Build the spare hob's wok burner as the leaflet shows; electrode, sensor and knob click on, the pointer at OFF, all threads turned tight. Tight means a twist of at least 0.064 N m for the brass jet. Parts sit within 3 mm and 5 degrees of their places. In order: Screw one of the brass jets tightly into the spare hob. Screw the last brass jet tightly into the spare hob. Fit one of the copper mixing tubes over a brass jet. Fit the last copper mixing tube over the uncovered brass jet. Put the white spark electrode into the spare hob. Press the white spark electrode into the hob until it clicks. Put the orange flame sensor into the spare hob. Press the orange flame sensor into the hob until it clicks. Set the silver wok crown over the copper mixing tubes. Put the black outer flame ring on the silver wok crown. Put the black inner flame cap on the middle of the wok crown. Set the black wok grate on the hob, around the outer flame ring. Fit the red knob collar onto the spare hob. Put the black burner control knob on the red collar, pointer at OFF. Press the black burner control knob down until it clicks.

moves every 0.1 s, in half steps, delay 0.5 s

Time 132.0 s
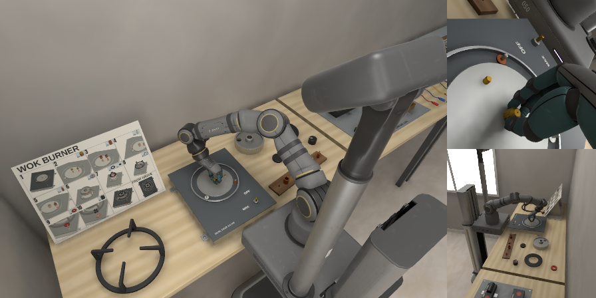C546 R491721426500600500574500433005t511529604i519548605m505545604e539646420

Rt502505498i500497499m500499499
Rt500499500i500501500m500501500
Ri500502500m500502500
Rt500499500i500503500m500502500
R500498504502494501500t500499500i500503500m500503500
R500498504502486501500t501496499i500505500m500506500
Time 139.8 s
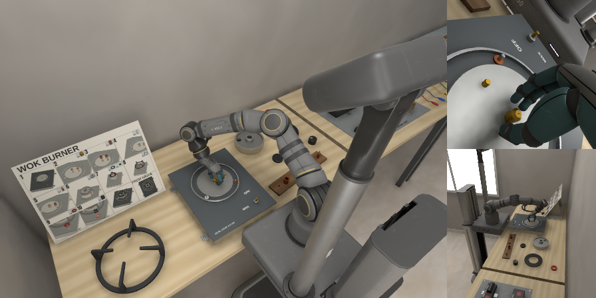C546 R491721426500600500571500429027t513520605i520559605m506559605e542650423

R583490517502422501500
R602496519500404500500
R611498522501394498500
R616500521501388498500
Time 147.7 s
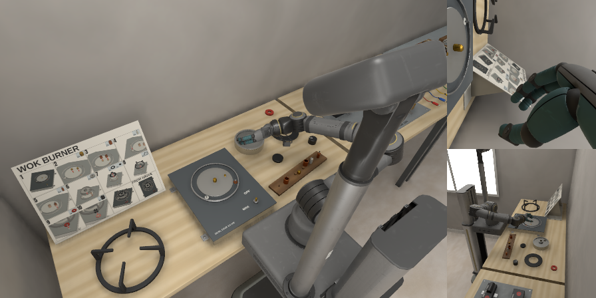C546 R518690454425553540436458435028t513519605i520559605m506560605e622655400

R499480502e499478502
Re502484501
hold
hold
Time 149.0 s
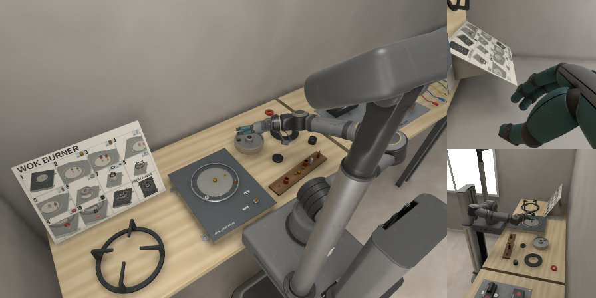C546 R519686456427553542433455441028t513519605i520559605m506560605e622651399

R582540486511454443500
R582542486508452446500
R581542483505448447500
R581542483502448448500
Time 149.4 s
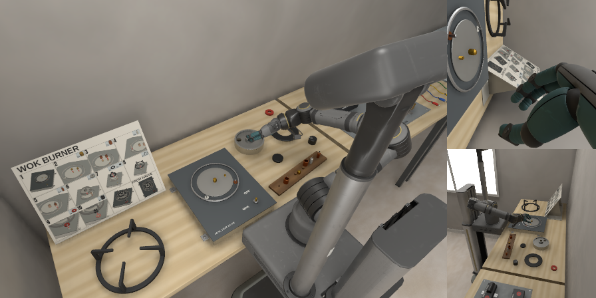C546 R530691454436568537434477428028t513519605i520559605m506560605e618640396

R583542484500446449500
R582542486496444452500
R580544485494442453500
R579544487492442456500
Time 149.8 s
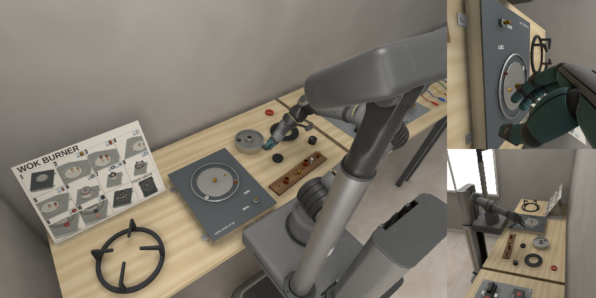C546 R544699451452583528452502412028t513519605i520559605m506560605e612633397

R578542486488444459500
R570538487487448463500
R556532489488458470500
R539524492491468481500
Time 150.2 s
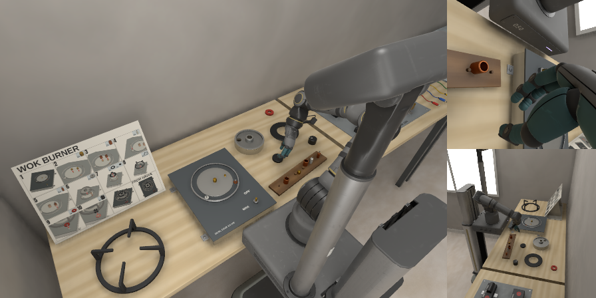C546 R559706448471594516483512402028t513519605i520559605m506560605e606630401

R522514495494482488500
hold
hold
hold
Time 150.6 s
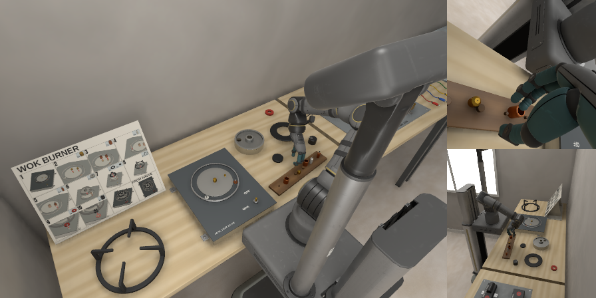C546 R573713445491599505518506402028t513519605i520559605m506560605e602631406

R498510499
R498522499
R498540499
R496552498
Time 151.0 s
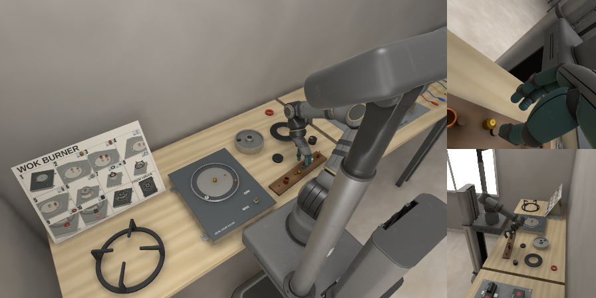C546 R578717444500600500532500405028t513519605i520559605m506560605e601632408

R498556499
R498550499
R500538500
R500526500
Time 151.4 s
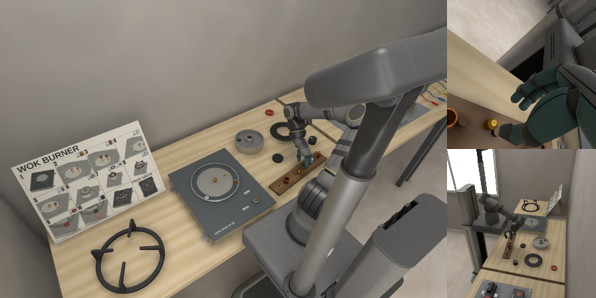C546 R578718443500600500532500405028t513519605i520559605m506560605e601633409

R500514500
hold
hold
hold
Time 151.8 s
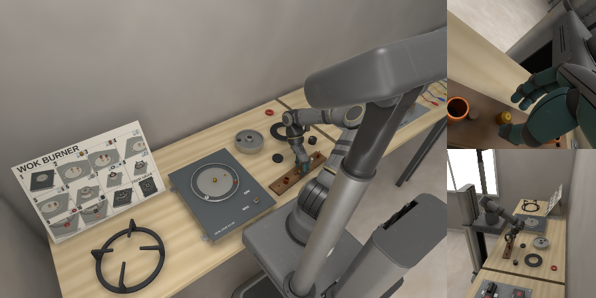C546 R578727443500600500532500405028t513519605i520559605m506560605e602637412

Rt500503500i500497500m500498500
Rt500506500i500495500m500495500
Ri500495500
Rt500505500i500495500m500495500
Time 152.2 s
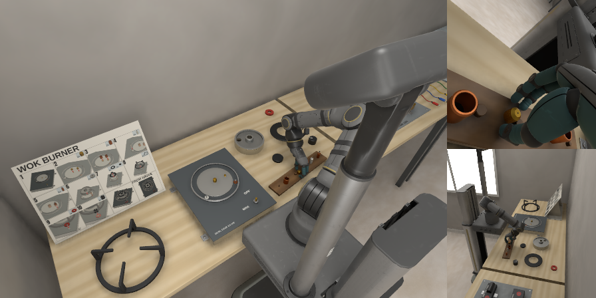C546 R578730443500600500532500405028t513519605i520559605m506560605e602639413

Rt500505500i500495500m500495500
Rt500505500i500495500m500495500
Rt500505500i500494500m500495500
R497498501t500504500m500495500
R497494501t500504498i499498499m500499499
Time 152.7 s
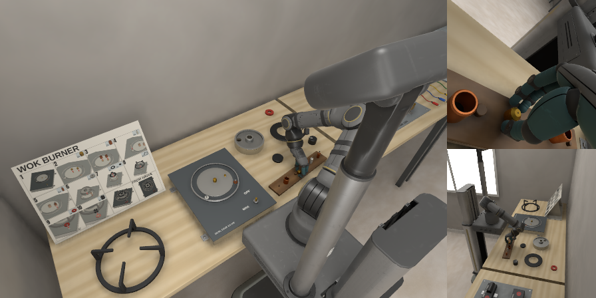C546 R578730443500600500532500405018t513524605i520554605m506555605e602639413

R499490502t501509496i499497498m500498498
R500482500t501513495i498495497m499497497
R495476497500498500500m499496498
R478472496500494500500i499493498m500495498
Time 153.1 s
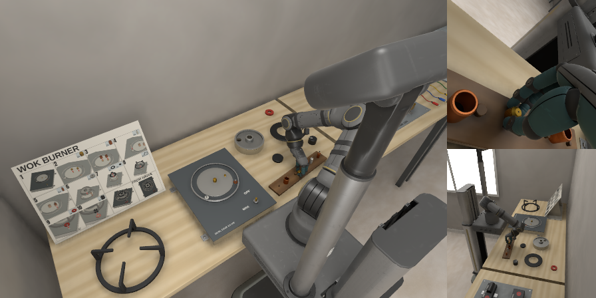C546 R578730443500600500532500405009t513528605i521549606m506550605e602639413

R456470495500490500500i499493498m500495498
R423474490500484500500
R396478486500478500500t502512496
R375482483500474500500
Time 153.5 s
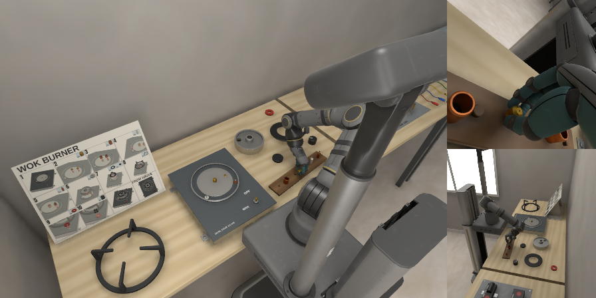C546 R578728443500600500532500405006t513530604i520549605m505550604e602638413

R365484483500470500500t502513496m500494498e436512543
R359484480500470500500i498492497
R356484481500468500500t502514495
R357484479499468502500
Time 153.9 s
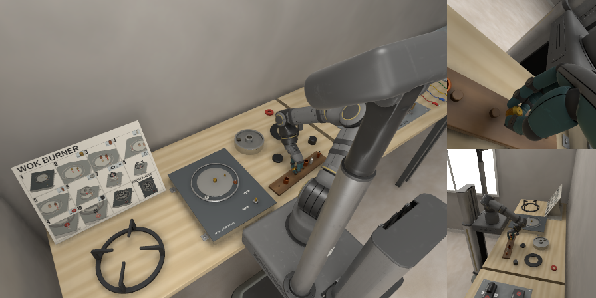C546 R570724442500600500538500407006t512530604i520549605m505550604e599636413

R356484481499468502500
R357484479499470502500
R359486480500470500500
R367486482500472500500
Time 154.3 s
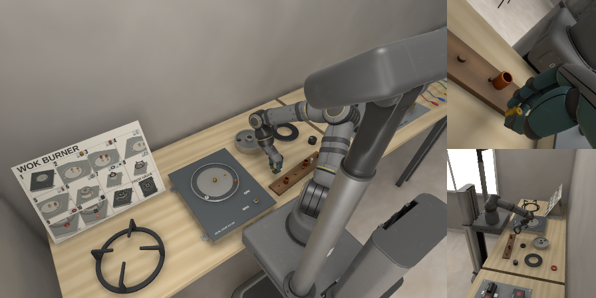C546 R547721439500600500553500415006t513531604i520549605m505550605e588637419

R382488484500474500500
R409490486500480500500
R438492491501486503500
R467496495501492503500
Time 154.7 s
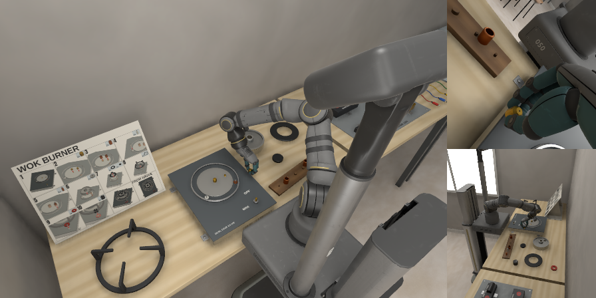C546 R523718435500600500568500427006t513531604i520549605m505550605e572641425

hold
hold
hold
hold
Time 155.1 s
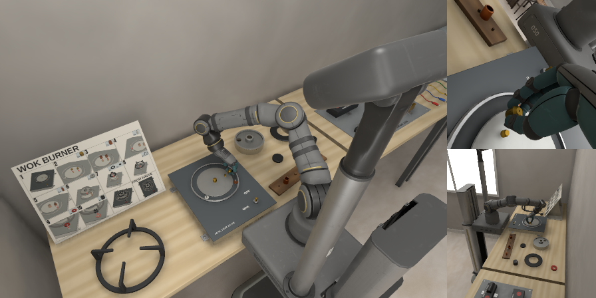C546 R504716433501600500578499437006t513531604i520549605m505550605e554646426

hold
R502498501
hold
R502496501
hold
R502498501
hold
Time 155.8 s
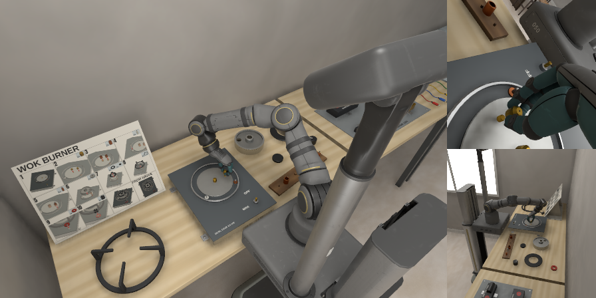C546 R501716432500600500579500439006t513531604i520549605m505550605e550647426

hold
R499504502499500497500
R499508502499500493500
R498512504498500490500
R498516504496500489500
R498516504m499493497
R501516503
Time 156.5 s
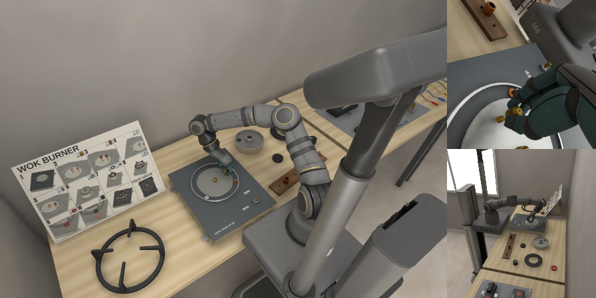C546 R501716432500600500579500439006t513531604i520549605m505550605e550647426

R501512503501500498500
R502508501
hold
R502502501
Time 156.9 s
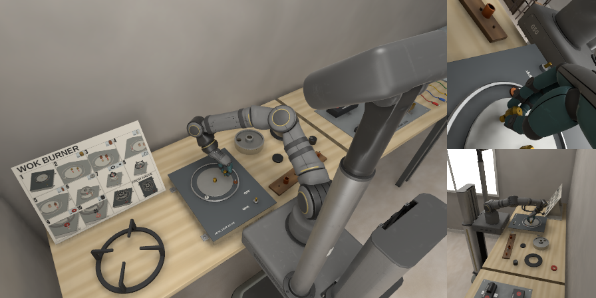C546 R501718433504600499579496439006t513531604i520549605m505550605e548649426

hold
hold
R504500497503542508500e532498511
R506500496506582512500
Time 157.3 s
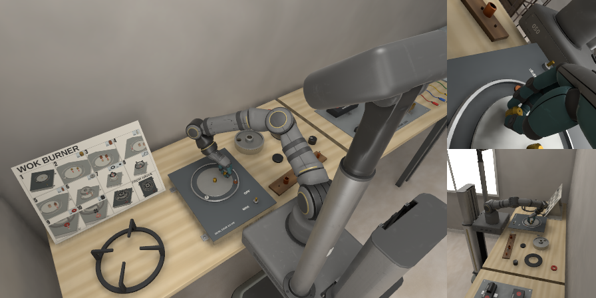C546 R500720433506600499579494439006t513531604i520549605m504549605e546651426

R506500496504598511500
R504500497502594505500
R502500496501602503500
R501500498500620500500
R501500498500634500500
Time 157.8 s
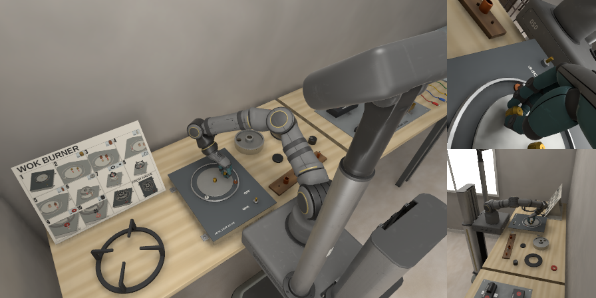C546 R501720433504600499572496431005t513531604i520549605m504549605e547651427

R501500498499642502500m500496498
R501498498499644502500
R501498498499644502500
R499500497497642501500
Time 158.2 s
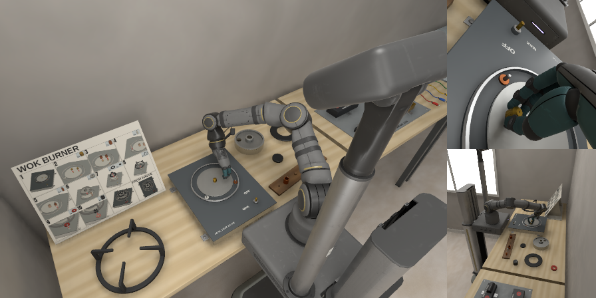C546 R501721433500600501522500402006t512530604i520548605m504548604e558648428

R498500499497642501500
R498500499500642500500
R500500500500644500500
R501500498501642498500
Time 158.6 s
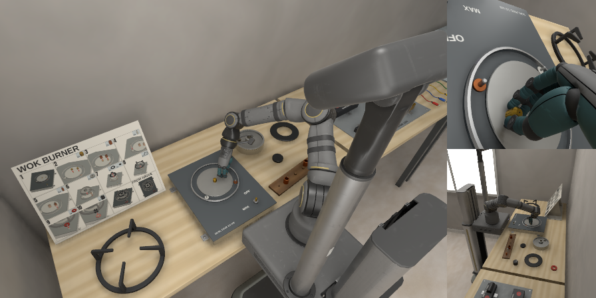C546 R501720432500600501444501417006t512530604i520548605m504548604e573640425

R501502498500638500500
R500502500502624501500e391442389
R499498502504610502500e403464406
R500496504504600502500
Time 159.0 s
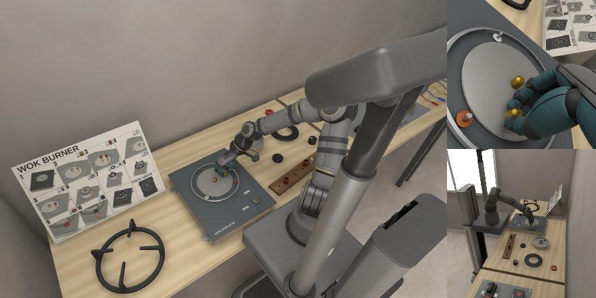C546 R501720432501600500401501484006t512529604i520547605m504548604e581627413

R500496504502608501500
R500498504501622498500
R501500503499634497500
R503500499499640497500
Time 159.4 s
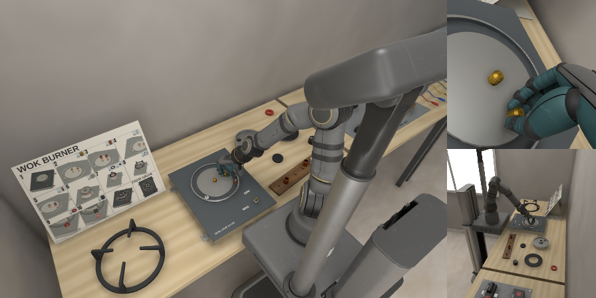C546 R501721432501600499418501558005t511530604i520547605m504549604e568614395

R503500499499642497500
R503500499499642497500
R503500499499642497500
R503498499499642497500
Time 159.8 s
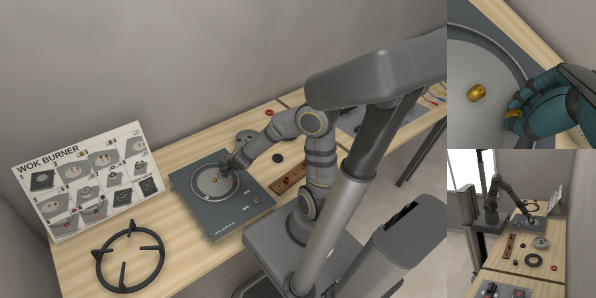C546 R501720432499600500470499595006t512529605i520547605m504548604e557612387

R503498499499642497500
R503498499500642500500
R503500499500642500500
R503498499500642500500
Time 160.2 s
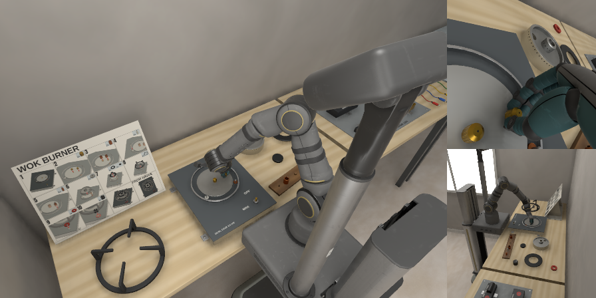C546 R501721432499600500549500587006t512529604i520547605m504548604e547618396

R503500499498642499500e514554564
R501498498498640499500e544554576
R503498499498622499500e560548575
R503498499500600500500t502517494m501497499e559536559
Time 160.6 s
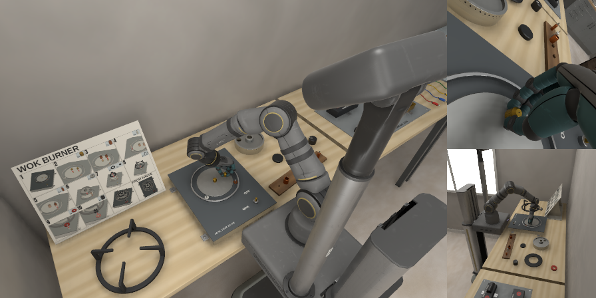C546 R501721432500600500597500522006t512529604i520547605m504548604e538628404

R501498498500564500500
R501498498500534500500
hold
hold
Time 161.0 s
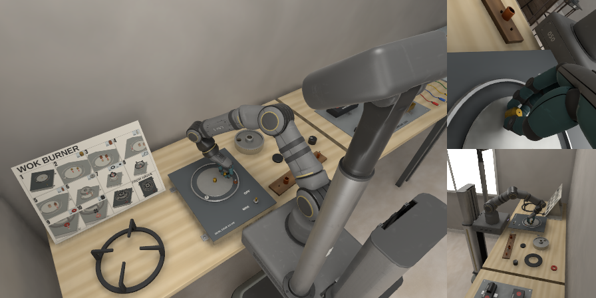C546 R501721432500600500583500444006t512529604i520547605m504547604e539637414

hold
Rt503514495i499495498e506504505
Rt501506498i500498499m500499499
Rt500499500i500501500m500501500
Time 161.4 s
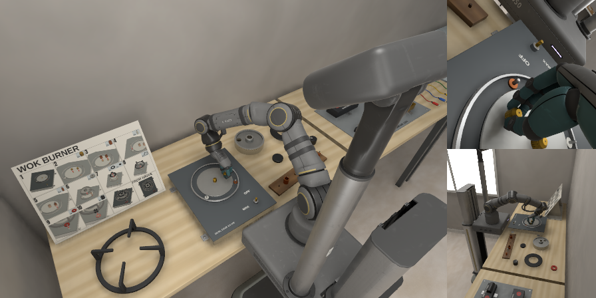C546 R501721433501600500557499418006t512529604i520547605m506548604e547641421

Rt500499500
R501498498501494503500t500499500i500502500m500502500
R501496498501484503500t500499500i500503500m500503500
R500496500501466503500t500497499i500505500m500505500
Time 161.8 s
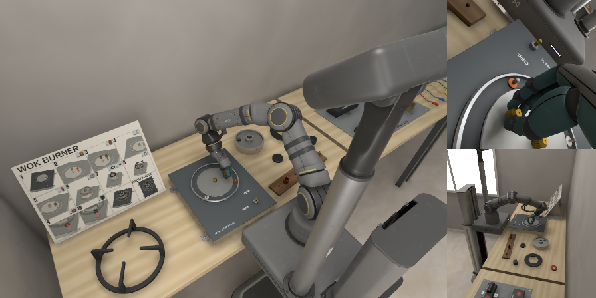C546 R501721432501600500557499418006t512529604i520547605m506548604e547641422

R500498500499446502500t500494499i500508500m500507500
R500500500499416502500t501494500i500507501m500506501
R500500500500390500500t501497500
R500498500502370501500
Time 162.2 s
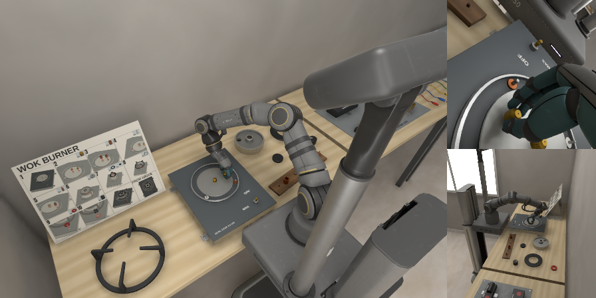C546 R501721432500600500558500418011t512526605i520549605m506550604e548642422

R500498500502364501500
R502498501502362501500
R500498500502362501500e523454475
R500498500503362499500
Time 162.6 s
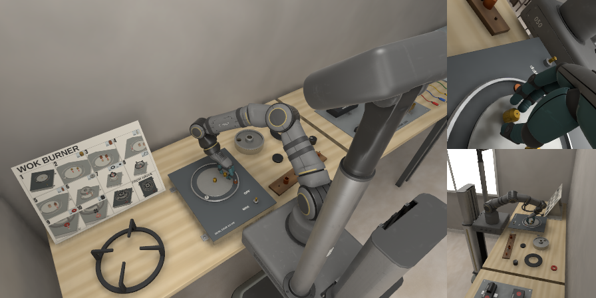C546 R501720432499600500582500443024t512520604i520557605m506557605e545641421

R500498500503362499500
R502498501501362498500
R502498501500362500500
R502500501500362500500e579446455
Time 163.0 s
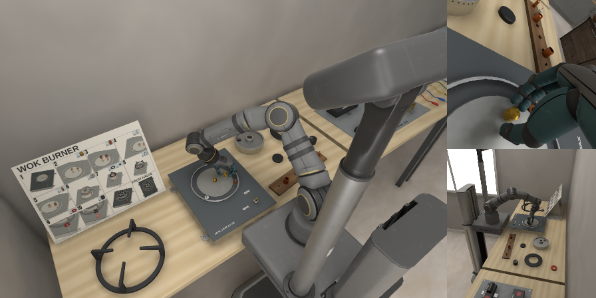C546 R501720432499600500598501519025t513520604i520558606m506558605e544636417

R502500501500360500500
R502500501500360500500
R501500498502362501500
R501500498502362501500e565478464
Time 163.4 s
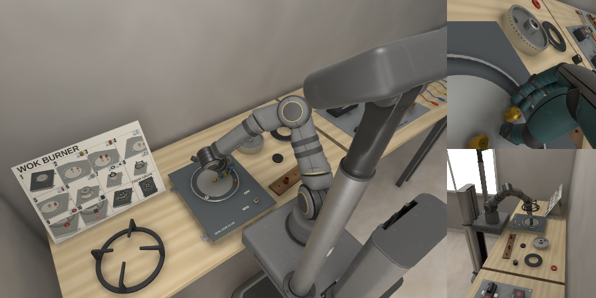C546 R501720432499600500554500584025t513520604i520558606m506558605e551627412

R501500498500362500500
R502500501500362500500
R500498504499362502500
R500496504501362503500
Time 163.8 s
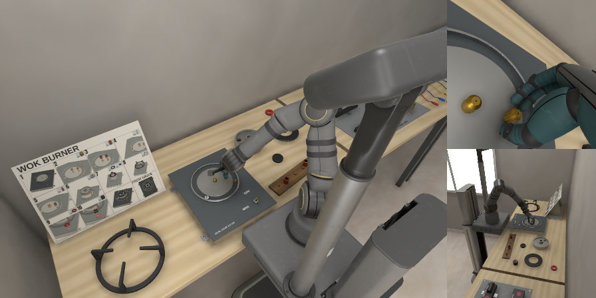C546 R501720432499600500476500597025t513520604i520558606m506558605e564619403

R500496504499362502500
R503498504500362500500
R505502503501362498500e471550570
R505502503501362498500
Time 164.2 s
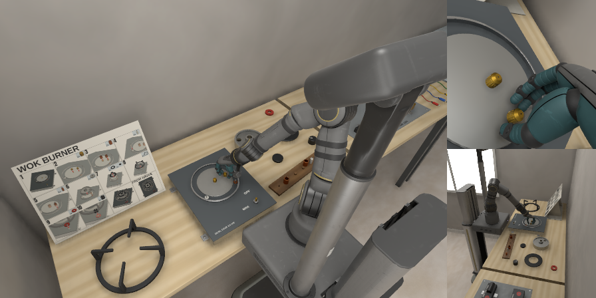C546 R501720432500600500413500549025t513520604i520558606m506558605e572616399

R504502502501362498500
R502500501501362498500
R503500499501362498500
R503500499501362498500
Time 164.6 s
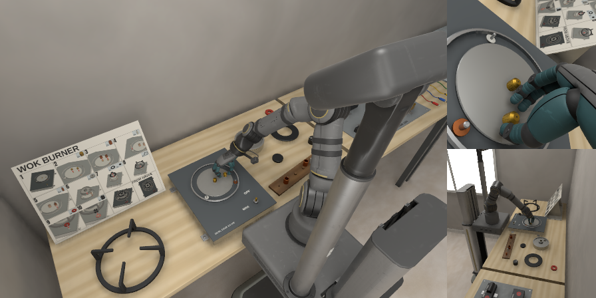C546 R500720432499600500404499471025t513520604i520558606m506558605e571619405

R502500501501362498500
R500500500501362498500
R500498500501366498500
R499498497501384498500
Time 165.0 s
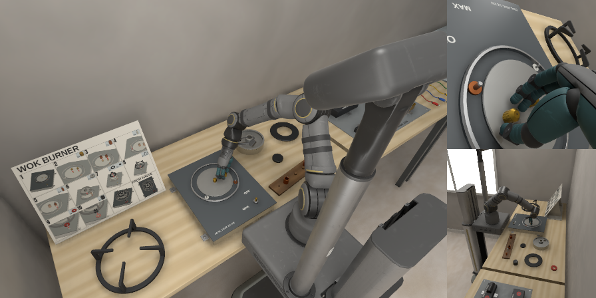C546 R501720432499600501456500410025t513520604i520558606m506558605e564629417

R501498498501410498500
R501498498500446500500
R500498500500474500500
hold
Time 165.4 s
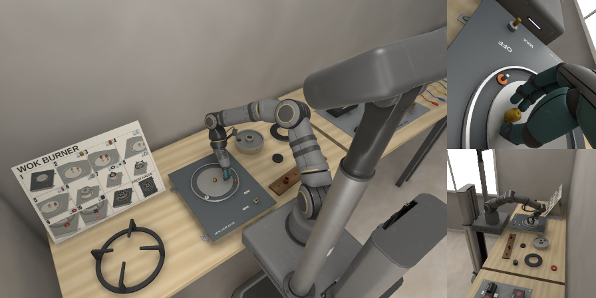C546 R501720432499600500534501406025t513520604i520558606m506558605e553639422

hold
hold
R502500501t500502500i500496500m500497500
R502502501501500498500t500505500i500494500m500495500
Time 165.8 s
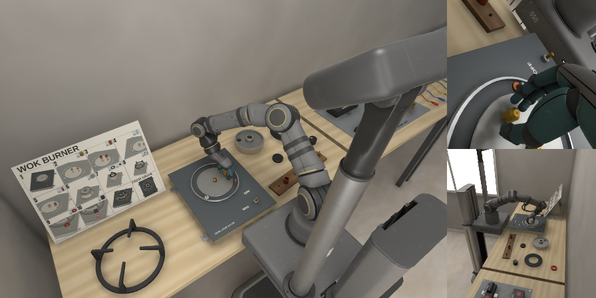C546 R501720432499600500575500434025t513520604i520558606m506558605e545641420

Ri500494500m500495500
Rt500504501i500494500m500495500
Rt500503501i500494500m500495500
R501498503500504500500t500504500m500495500
R501498503500522500500t500506500m500496500
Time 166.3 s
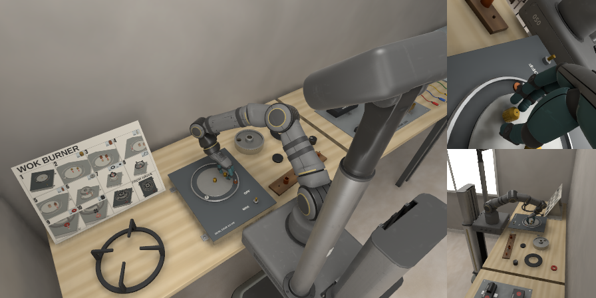C546 R501720432499600500576500435024t513521604i520557606m506557605e545641420

R501500503500548500500t500505498i499496498m500499499
R502500501499584502500t501509497i499494498m499497498
R500500500499612502500t502513495i498492497m499495497
R500498500499630502500
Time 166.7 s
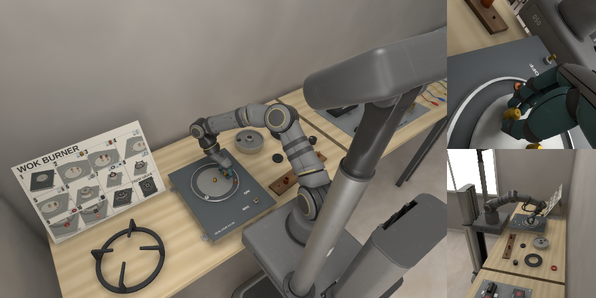C546 R501721432500600500576500435012t513525605i520550606m506551605e545641420

R500498500498638499500t503514495i498492497m500495497
R500498500498640499500t503515495
R500498500498640499500m500495498
R502496501499640502500t504517494i498491496
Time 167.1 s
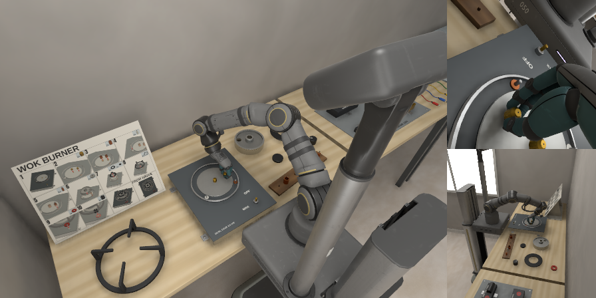C546 R501721432500600500559500419007t512528605i520548606m506548605e547641421

R502498501499640502500
R500498500500640500500
R500498500500640500500
R500496500500638500500
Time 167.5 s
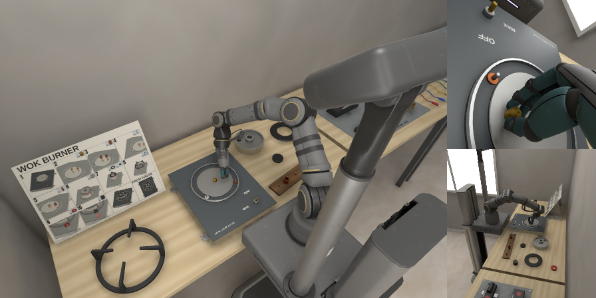C546 R501721432500600500486500401006t512529604i520547605m505547604e558635421

R500498500500638500500
R500498500500638500500
R501498498500640500500e513484468
R501498498501640498500
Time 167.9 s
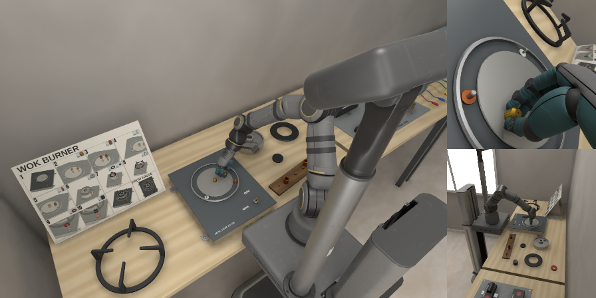C546 R501721432500600500418500443006t511528604i520546605m505547604e568625412

R501498498501638498500e476502504
R500498500500638500500
R500496500502638501500
R498496499502638501500e427536552
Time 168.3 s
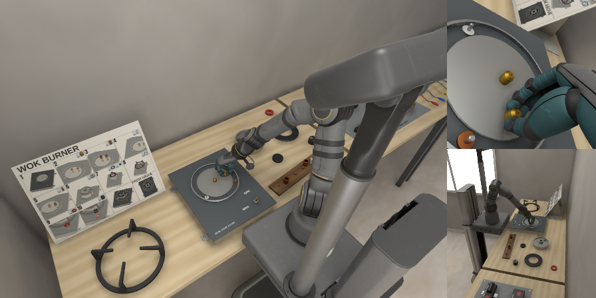C546 R501721433500600500402500521006t511528604i520546605m505547604e572617401

R498496499501638498500
R498498499500640500500
R498498499500640500500
R498498499500640500500
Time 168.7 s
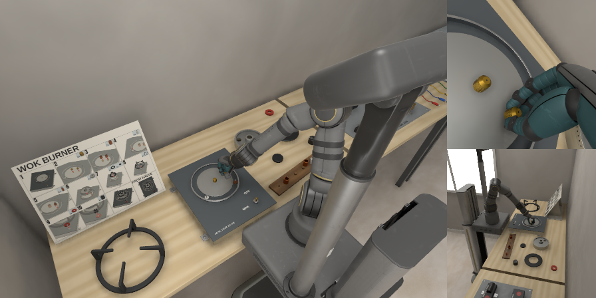C546 R501721432500600500449500586005t512529604i521547605m505547605e569616400

R500498500499638497500t505516494m499494497
R500498500498638499500e453562535
R500498500500638500500
R500496500500640500500
